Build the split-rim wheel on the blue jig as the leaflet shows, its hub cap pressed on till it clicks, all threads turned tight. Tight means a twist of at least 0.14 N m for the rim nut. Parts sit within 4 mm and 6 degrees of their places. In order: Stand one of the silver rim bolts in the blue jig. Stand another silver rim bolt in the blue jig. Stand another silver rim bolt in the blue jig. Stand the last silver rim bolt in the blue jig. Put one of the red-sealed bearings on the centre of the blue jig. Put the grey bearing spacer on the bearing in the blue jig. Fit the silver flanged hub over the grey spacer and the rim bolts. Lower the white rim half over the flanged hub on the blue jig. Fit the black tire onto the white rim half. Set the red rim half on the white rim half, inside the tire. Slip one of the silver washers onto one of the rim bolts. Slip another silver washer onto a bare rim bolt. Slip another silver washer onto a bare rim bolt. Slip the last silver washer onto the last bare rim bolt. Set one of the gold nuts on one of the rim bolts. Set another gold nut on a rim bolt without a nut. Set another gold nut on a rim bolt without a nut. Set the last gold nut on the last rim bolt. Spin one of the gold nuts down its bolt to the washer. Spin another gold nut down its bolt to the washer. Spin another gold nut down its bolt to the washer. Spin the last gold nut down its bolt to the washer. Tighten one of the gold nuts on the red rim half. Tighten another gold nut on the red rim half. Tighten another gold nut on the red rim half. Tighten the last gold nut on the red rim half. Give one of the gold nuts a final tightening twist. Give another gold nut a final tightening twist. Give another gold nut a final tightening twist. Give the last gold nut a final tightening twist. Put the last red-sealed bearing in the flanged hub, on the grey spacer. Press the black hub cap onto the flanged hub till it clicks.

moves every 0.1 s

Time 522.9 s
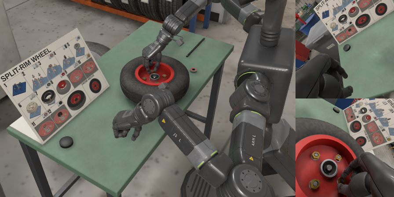C542 R503717537500600499409500458004t515533625i516561626m507543574r490540566l479539559e579650602 L483696418500600500592500462009t515471625i515435626m506457574r490460567l478461559e556672353

Rt504531486i506470485m500500497r500500497l501500497
Rt505540478i508461476m500500497
Rt505537481i507464480m500500497r500500497l501500497
Rt504529487i506472486m500500497r500500497
Rt503521492i504479491m500500497r500500497l500500498
Rt502519493i503481493m500500497r500500497l500500498
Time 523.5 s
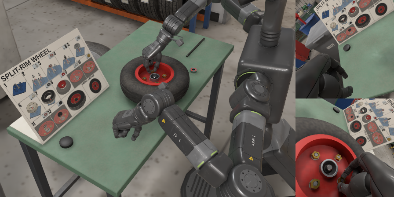C542 R503718537500600499409500458002t515534624i516559625m507543570r490540561l479539555e579650602 L483696418500600500592500462009t515471625i515435626m506457574r490460567l478461559e556672353

Rt502521492i503479491m500500497r500500497l500500498
R501500500500503500500t502527488i503473487m500500497l500501498e499496498
R501500501500509500500t502520493i503480492m500500497r500501498l500501498e498494497
R501500501500513500500t502521492i503479491m500500497
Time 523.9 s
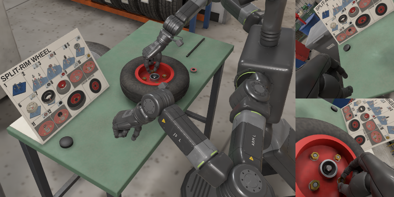C542 R503718537500600499407500463003t514534624i516560625m507544565r491540558l479540552e579648602 L483696418500600500592500462009t515471625i515435626m506457574r490460567l478461559e556672353

R501500501500514500500t503520493i503481492l500501499
R501500502500515500500t505523491i504477490m500501498r499501499l500501499
R501500502500515500500t506527489i505474488
R501500502500515500500t507531486i504470485r499502499l500501499
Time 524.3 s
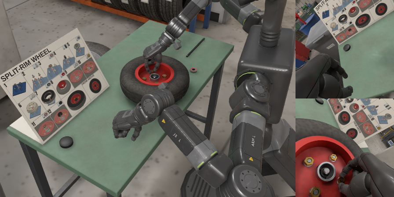C542 R503718537500600499401499484002t513534624i521559626m507544563r490541556l478541551e577648601 L483696418500600500592500462009t515471625i515435626m506457574r490460567l478461559e556672353

R501500500500515500500t507534484i501467482m500501500
R501500502501515499500t510537481i505464479
R501500503501515499500t512539479i506463478r500501500
R501500503500512500500t514539479
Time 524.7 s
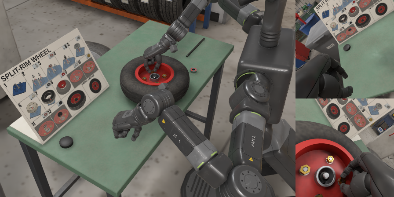C542 R503718537500600499400500505002t509535623i518559625m507545563r490543556l478542551e574648598 L483696418500600501592500462009t515471625i515435626m506457574r490460567l478461559e556672353

Rt515539479
hold
Rt517539479
hold
R501500504501501499500t518539478
